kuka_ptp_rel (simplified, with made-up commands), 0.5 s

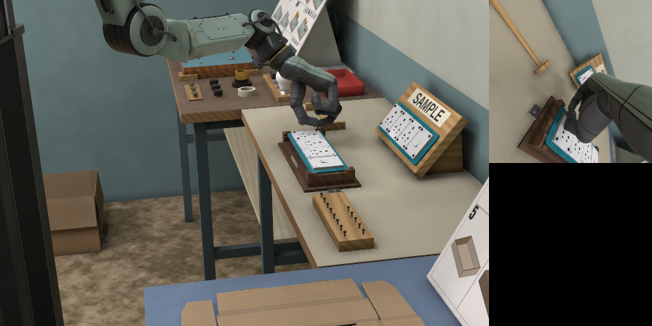R joints -52 14 72 -43 -72 38, 509 323 47, 11 -42 -90, 97 24 0, 0, tips 22 48 128, 25 65 131, 8 52 85, -14 49 75. Torso joints 794. Base. Camera 528 -1388 619, -10 93 -36, 99 9 -4

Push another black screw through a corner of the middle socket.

PTP_REL {A1 -0.16, A2 0.17, A3 0.05, A4 0.01, A5 -0.27, A6 -0.02}
